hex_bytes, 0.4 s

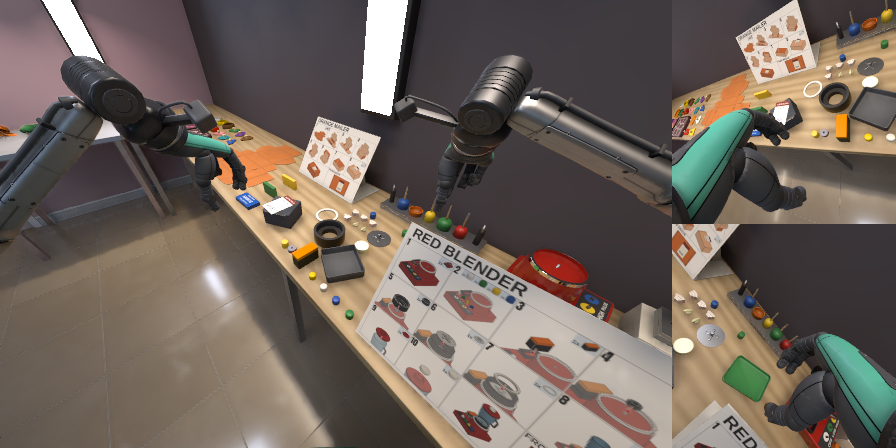R 217 245 386, 0 100 -1, 48 1 87, 46, tips 15 16 125, 24 77 125, 7 77 125, -10 41 66, -21 39 59. L -218 240 389, 1 100 0, -25 0 -97, 64, tips 15 -7 124, 24 -86 125, 6 -86 126, -10 -40 66, -21 -39 60. Base. Head 0 36. Camera 570, 0 63 77, 100 -1 0

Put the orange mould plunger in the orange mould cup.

7F97FE7FF8008008008418008008008008008008008008008008008008008008008068047FD80080080055080080080080080080080080080080080080080080080054B5946F3800800
